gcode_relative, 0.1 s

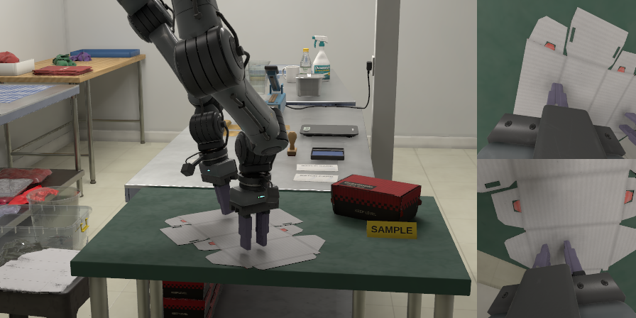R 228 -240 23, 0 3 -100, 100 -5 0, 30. L 307 -28 26, 17 -14 -97, -5 -99 14, 0. Base. Camera -600 -1349 551, 56 79 -24, 81 -58 -1

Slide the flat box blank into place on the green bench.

T1 G91 G1 X-0.7 Y0.1 Z-3.4 A-0.3 B0.0 C0.0 S0.1
T2 G91 G1 X0.2 Y0.0 Z-2.8
